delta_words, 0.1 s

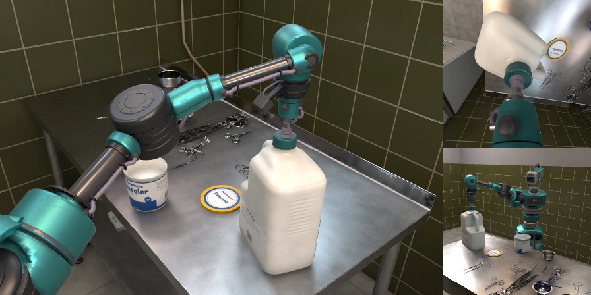R 126 393 706, -1 100 -1, -90 -1 44, 0. Camera 672, 0 50 86, 100 0 0

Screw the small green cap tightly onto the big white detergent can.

R left 1 up 14 tipaway 0
